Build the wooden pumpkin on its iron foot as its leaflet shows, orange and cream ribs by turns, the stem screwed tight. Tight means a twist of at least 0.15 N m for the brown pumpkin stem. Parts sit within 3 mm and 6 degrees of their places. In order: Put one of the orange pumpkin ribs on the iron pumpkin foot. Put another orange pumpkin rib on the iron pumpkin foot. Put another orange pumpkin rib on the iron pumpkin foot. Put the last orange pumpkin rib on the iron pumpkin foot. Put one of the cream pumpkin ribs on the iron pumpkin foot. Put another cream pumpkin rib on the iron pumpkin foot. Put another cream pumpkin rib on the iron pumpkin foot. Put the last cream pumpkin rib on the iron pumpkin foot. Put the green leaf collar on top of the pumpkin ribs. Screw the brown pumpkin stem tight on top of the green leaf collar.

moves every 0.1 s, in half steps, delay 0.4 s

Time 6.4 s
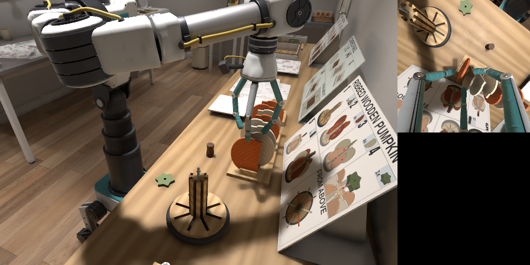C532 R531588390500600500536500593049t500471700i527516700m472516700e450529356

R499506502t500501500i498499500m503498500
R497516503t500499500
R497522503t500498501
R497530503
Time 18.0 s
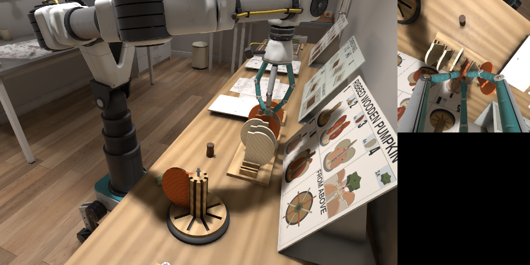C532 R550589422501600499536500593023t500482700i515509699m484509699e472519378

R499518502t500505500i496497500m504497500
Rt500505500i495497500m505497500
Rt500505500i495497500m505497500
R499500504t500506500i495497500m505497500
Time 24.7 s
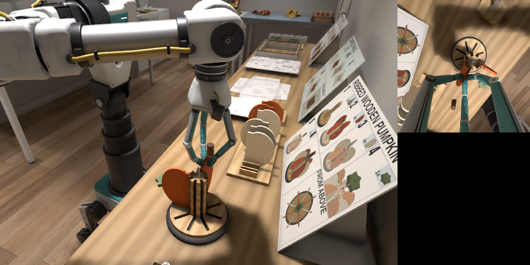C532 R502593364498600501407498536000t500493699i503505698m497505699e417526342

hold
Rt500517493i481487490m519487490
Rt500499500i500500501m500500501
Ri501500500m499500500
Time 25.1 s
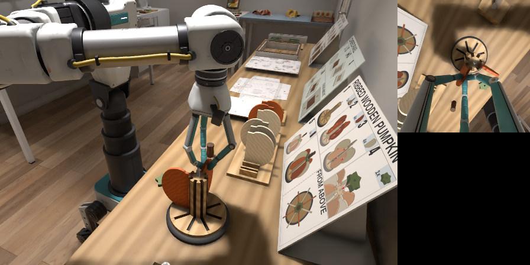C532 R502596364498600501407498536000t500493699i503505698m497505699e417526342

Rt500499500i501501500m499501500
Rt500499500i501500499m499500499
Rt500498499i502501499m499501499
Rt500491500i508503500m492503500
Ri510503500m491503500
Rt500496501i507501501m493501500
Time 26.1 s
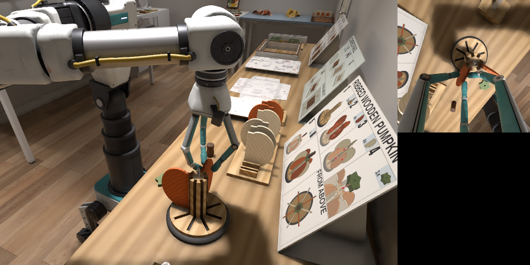C532 R503596364498600501407498536022t500481699i514510699m486510699e417526342

R495472505
R497452505i503501500
R500432506500502500500m499500500
R508430517500508500500
R520440534500520500500
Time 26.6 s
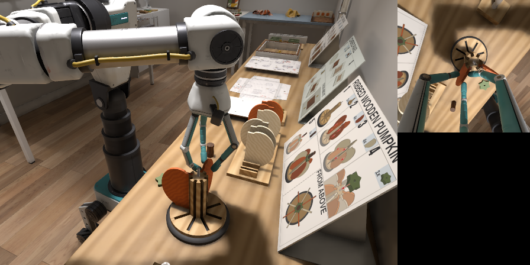C532 R502595364498600501407498536027t500480700i517510699m483510699e417526342

R541462565500538500500t500502499i497499499m502499499
R562480600499556502500t500509497i488493496m511494496e584480527
R580492627498572501500t500500501i499500500m501500500e607476539
R591496647498584501500t500508498i490494497m510494497
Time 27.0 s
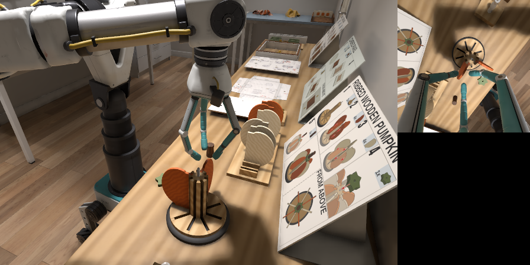C532 R502587365499600501407498537031t500478700i519511700m481511699e417523343

R595496656498590499500t500498501i504502502m497502502
R597498657499592498500t500506498i493496498m506496498
R596498658499592498500t500496502i506503503m494503503
R596498658499592498500i505503502m496502502
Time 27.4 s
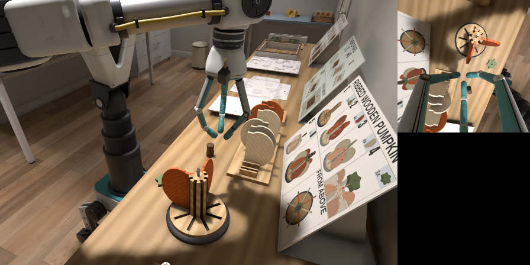C532 R511583378498600501420498560017t500484698i512507697m488507697e429520347

R596498658499592498500e621484605
R597498657499592498500i502501500e616484616
R590502644499586498500e603488617
R577508629499574498500
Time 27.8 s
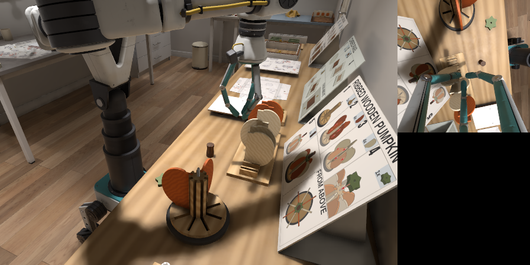C532 R528582406499600500465499594017t500484699i512507699m487507699e450516358

R559518597499556498500
R537528564501538498500
R520530534
R507524514501510498500
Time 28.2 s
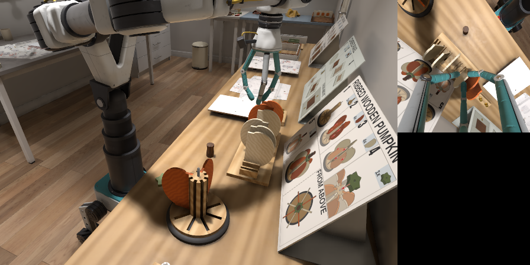C532 R542583427499600500509501600023t500482700i516509699m485509700e470514377

R501514504
R499506504
hold
hold
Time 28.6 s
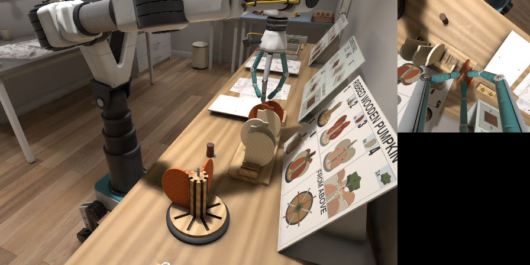C532 R550587441499600499535501593023t500482700i516509699m485509700e478515388

hold
R498502501
R498506501
R498514501501498498500
R498522501
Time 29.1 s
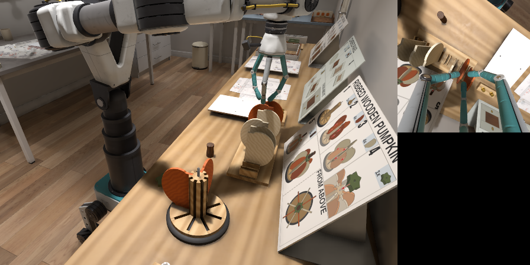C532 R550589441500600499536501593023t500482700i516509699m485509700e479516388

R499528502
R499532502t500503500i498499500m503499500
R499526504t500505500i496498500m504498500
R499518504t500505500i496498500m504497500
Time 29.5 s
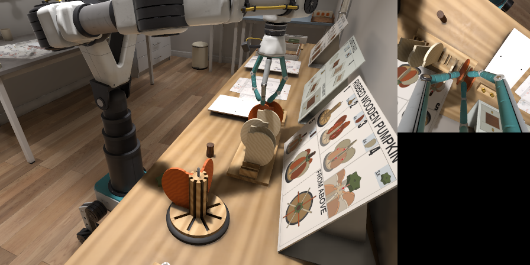C532 R550590441500600499536501593023t500482700i516509699m485509700e478516388

R499508504t500505500i496498500m504497500
Rt500505500i496498500m504497500
Rt500505500i496498500m505498500
Rt500500499i496497500m500500499
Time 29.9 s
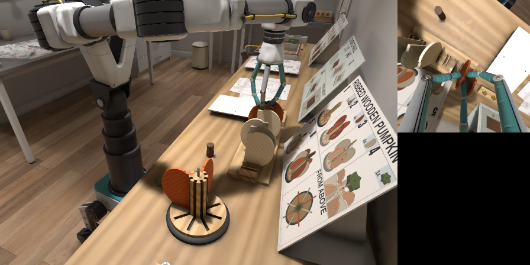C532 R550595441500600500536500593018t500485700i514508699m487508700e479519387

Ri496496500
Ri495496500m499500500
R499492502t500508498i493495497m508495498
R498482501t500521493i480488489m523486490
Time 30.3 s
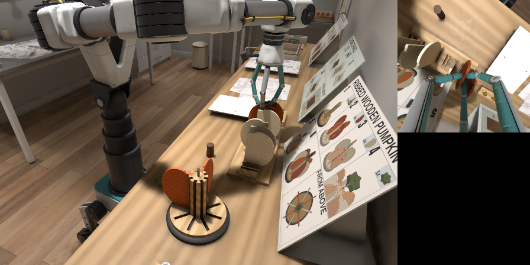C532 R550596441500600500536500593008t500490700i509506700m492506700e479520387

R499456502t500531486i468480479m534479480
R499420502t500532484i466477477m534478478
R499382502t500532484i466476477m536477477
R497352503t500530486i465477477
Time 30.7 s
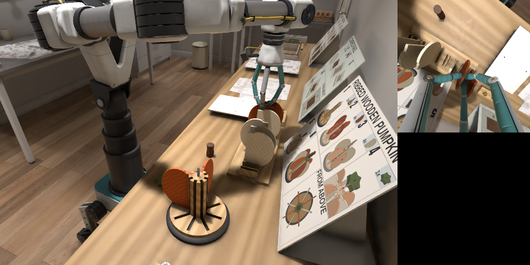C532 R550596441500600500536500593003t500490699i504504700m494505699e479520387

R497346503m535477478
R496358501
R489392487499492502500
R476428465499482502500
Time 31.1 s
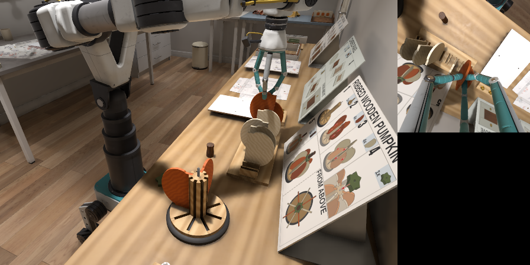C532 R550583441501600500536500593000t500492698i503505698m496505698e478515388

R459462431499468502500
R438482398500454500500
R421492369500442500500
R411496354500434500500
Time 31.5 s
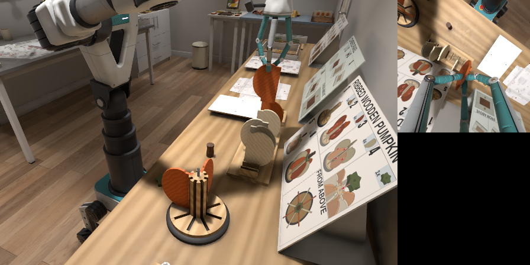C532 R550563440501600500535500594000t500492698i503505698m496505698e476504391

R407498346499430502500
R405498346499428502500
R407498345499428502500
R407498345499426502500e382524416
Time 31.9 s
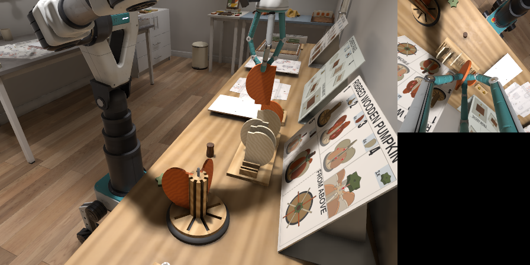C532 R542558426501600500513500599000t500492698i503505698m496505698e467503379

R407498346499426502500e381524427
R407498346498426501500e382522437
R405498346498428501500
R405498344498428501500
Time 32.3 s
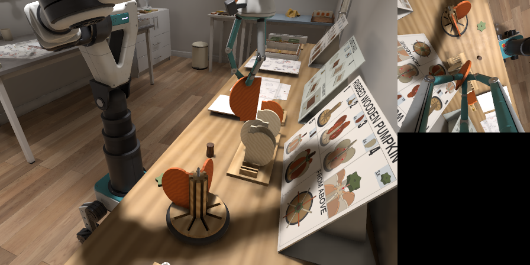C532 R527558400501600501474500597000t500492698i503505698m496505698e449507360

R408496349500430500500
R413496354500432500500
R424500376500440500500
R441506403498452501500
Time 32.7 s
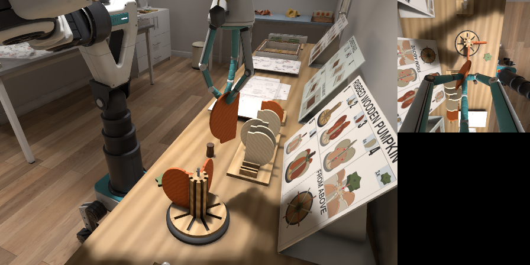C532 R510558371500600500434500575000t500492698i503505698m496505698e430510349

R461512438498468501500
R479518470
R490520489
R496520499
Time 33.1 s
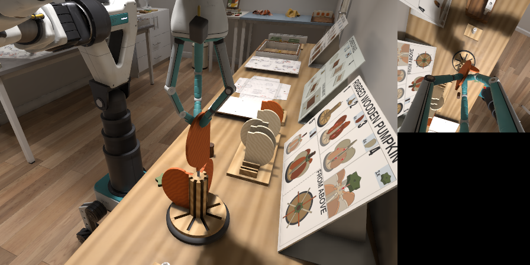C532 R498558349500600501413500549000t500492698i503505698m496505698e414515343

R499516502
R499510504
hold
hold
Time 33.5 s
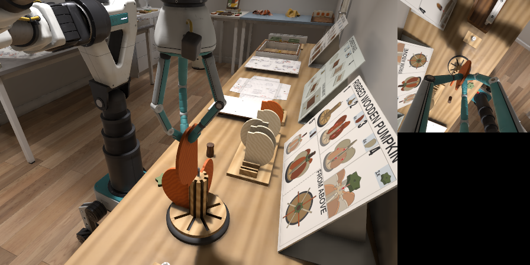C532 R493562341500600501407500536000t500492698i503505698m496505698e409517342

hold
R501498502500498500500
R501500502502496501500
R501504502504496501500
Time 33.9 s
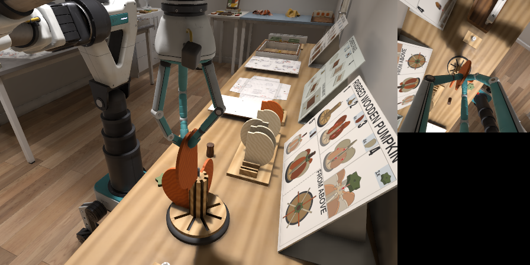C532 R493564341500600500407500536000t500492698i503505698m496505698e408518342

R499506502504496501500
R499510502504496501500
R499512502
R499514502
R499512504
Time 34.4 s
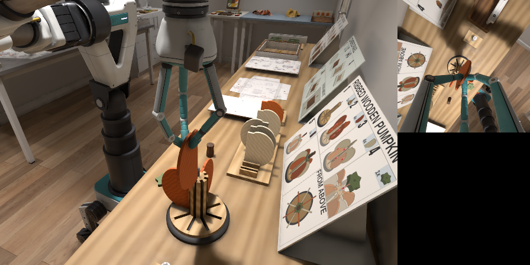C532 R493564341499600502406499535000t500492698i503505698m496505698e409518342

R499506504
hold
hold
hold
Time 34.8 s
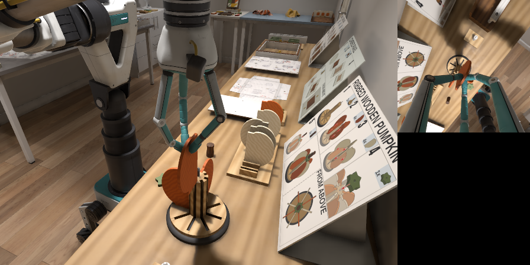C532 R493567341499600503406498533000t500492698i503505698m496505698e409519342

R499510504e494498498
R499526504e494506498
R499554504
R499578504
R499596504
R499598504
